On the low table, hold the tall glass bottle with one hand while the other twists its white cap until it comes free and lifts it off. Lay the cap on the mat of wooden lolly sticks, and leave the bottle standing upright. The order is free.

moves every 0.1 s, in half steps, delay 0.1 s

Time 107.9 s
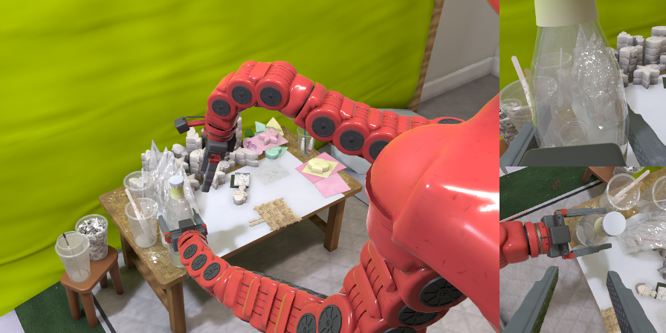C537 R478700494477597511490486599054e538643473 L457745513466526590594500535072e506708417

L502510504501500505500
L508504502506500510500
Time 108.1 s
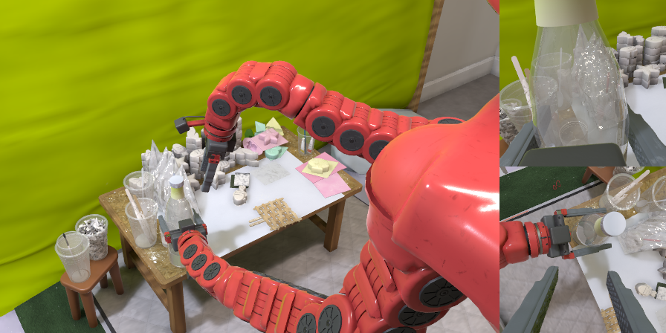C537 R478700494477597511490486599054e538643473 L457745513466526590594500535072e506708417

L513502501507500516500
L517498499509500519500
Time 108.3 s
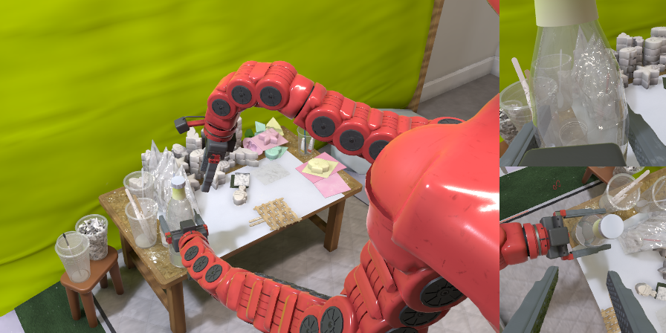C537 R478700494477597511490486599054e538643473 L457744512466524591594502535072e508709416

R497502501 L521498496513500522500
L522498494513500522500e555524498
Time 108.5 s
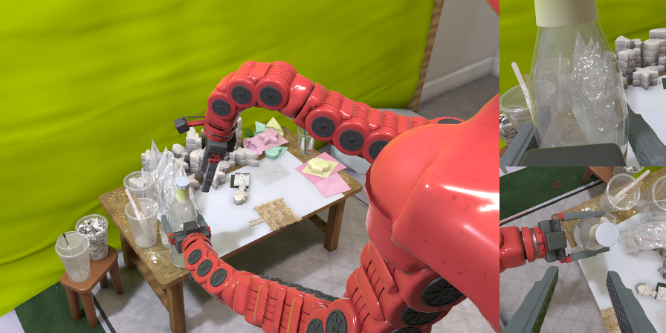C537 R478700494477597511490486599054e538643473 L459744511465521591593506535072e512711416

Re508496491 L525500496513500522500e550520495
L515498497510500518500e538514495
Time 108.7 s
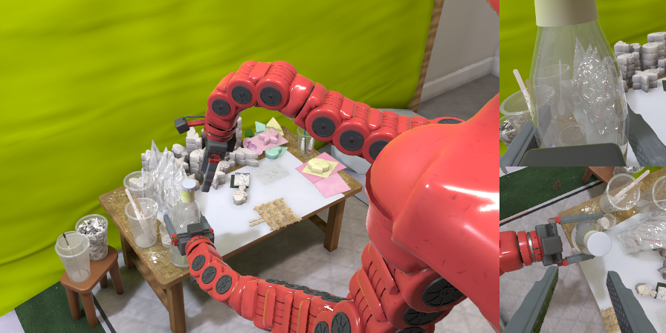C537 R478700494477597511490486599054e538643473 L461743510464516592593510535072e516713416

L511500502507500516500e531510499
Le521506503
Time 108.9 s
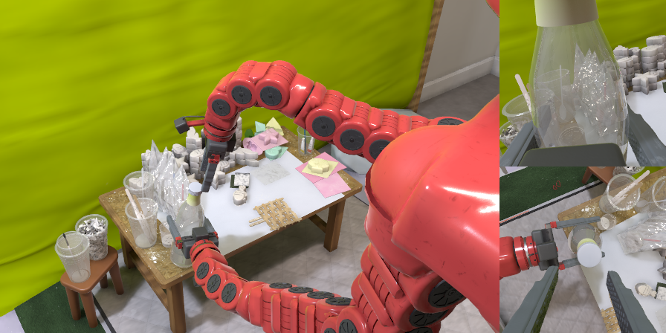C537 R478700494477597511490486599054e538642474 L463742509463511592592514536072e518714415

L499506506
hold
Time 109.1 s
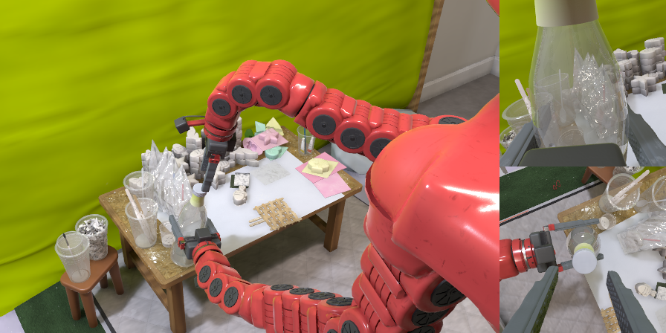C537 R478700494477597511490486599054e538642474 L464742509462508592592516536072e519715415

hold
hold
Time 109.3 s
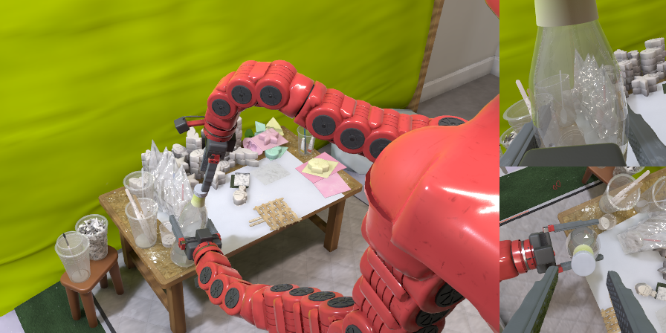C537 R478700494477597511490486599054e538642474 L464742509462508592592517536072e520715415

hold
R498504503
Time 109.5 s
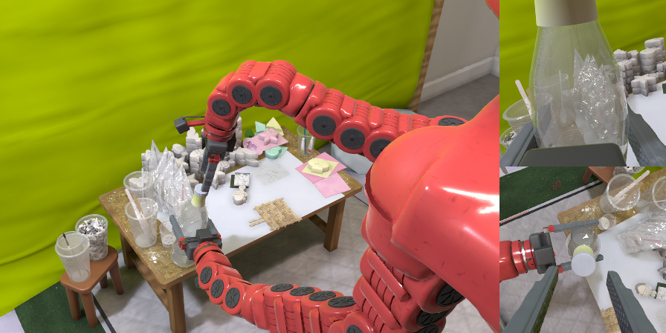C537 R478700494477597511490486599054e538642474 L464742508462508592592517536072e520715415

hold
hold
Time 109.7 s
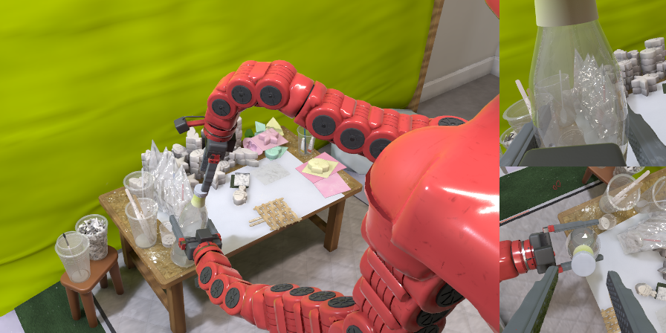C537 R478700494477597511490486599054e538642474 L464742508462508592592517536072e520715415

hold
hold
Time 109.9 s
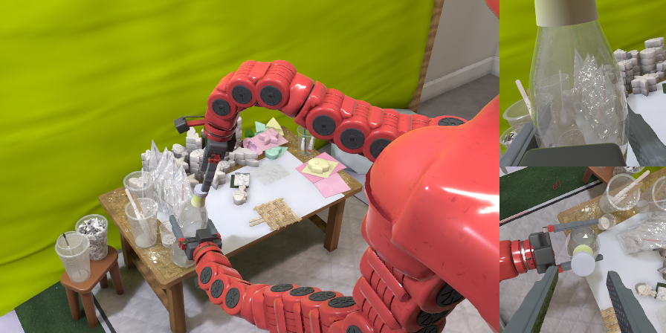C537 R478700494477597511490486599054e538642474 L464742508462508592592517536072e520715415

hold
L492506509
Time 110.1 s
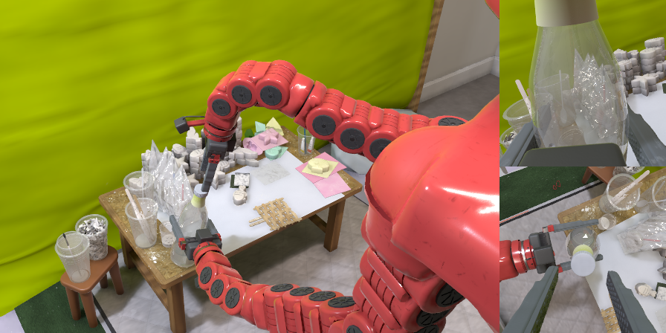C537 R478700494477597511490486599054e538642474 L464742508462508592592517536072e520715415

hold
R495514504
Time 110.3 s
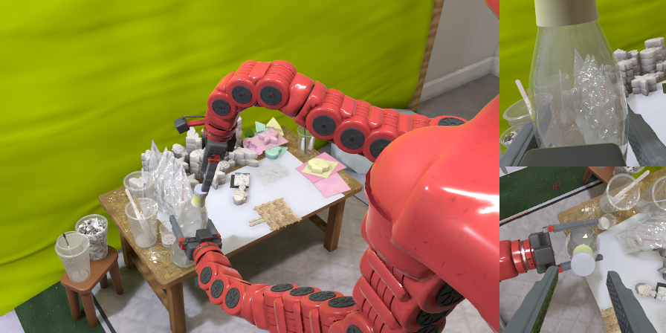C537 R478700494477597511490486599054e538642474 L464742508462508592592517536072e520715415

R492526505
R489544507499500497500 L494508510
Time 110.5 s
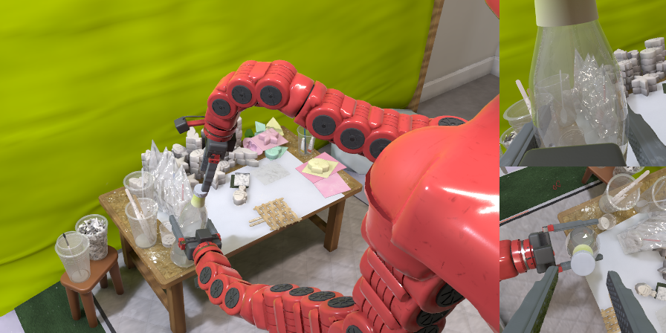C537 R478700494477597511490486599054e538642474 L464742508462508592592517536072e520715415

R487556511499500497492
R488556512
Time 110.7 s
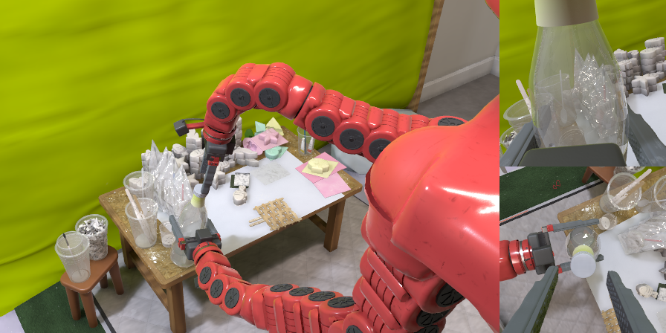C537 R477703494478597511490486599054e538643474 L464742508462508592592517536072e520715415

R490548508
R491530507500498500500 L494506510
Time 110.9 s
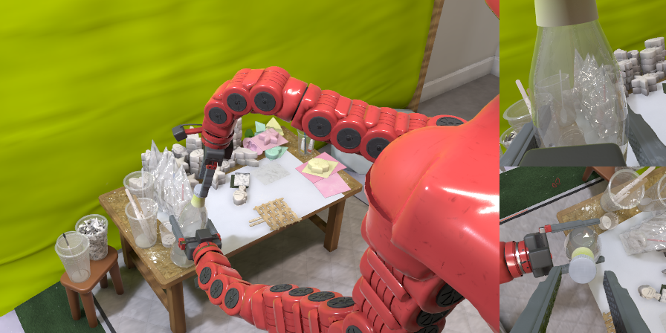C537 R476707495479597511491487599046e536643474 L464742508462508592592517536072e519715415

hold
hold
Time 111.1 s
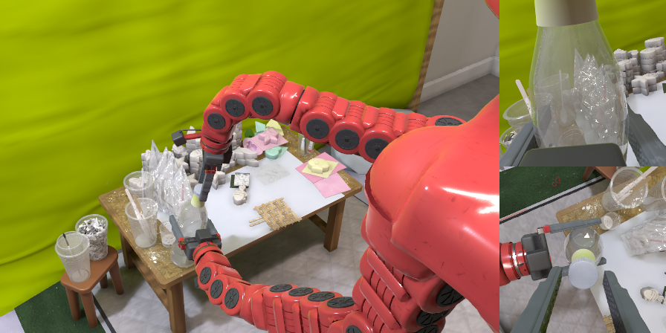C537 R476710495479597511490487599046e536644474 L464742508462508592592517536072e519715415

R496506502500500500460
R496506502500500500460
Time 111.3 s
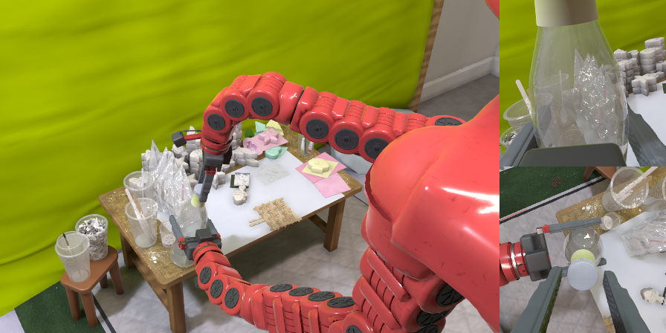C537 R476710495478597510490487599046e536644475 L464742508462508592592517536072e519715415

R496504502500500500460
R495504504500498500461
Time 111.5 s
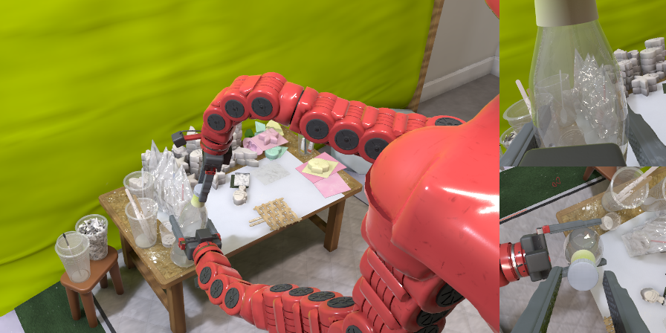C537 R476710495478597510490487599039e536645474 L464742508462508592592517536072e519715415

hold
hold
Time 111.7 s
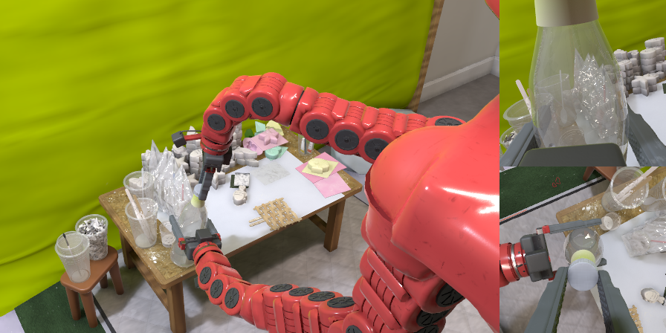C537 R476710495478597510490487599033e536645475 L464742508462508592592517536072e519715415

R496504502501498498500
R496504502504486498500
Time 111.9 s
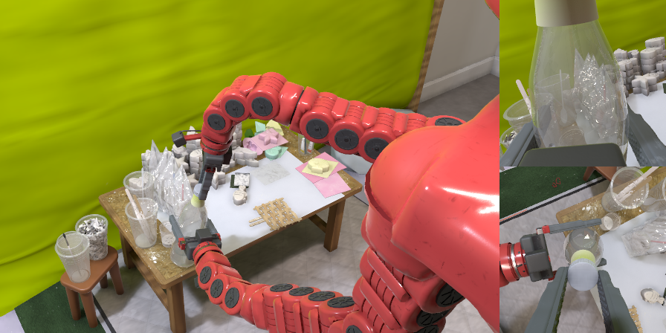C537 R476710496478597510490487599033e536645475 L464742508462508592592517536072e520715415

R496504502508468495500
R496504502513442494500
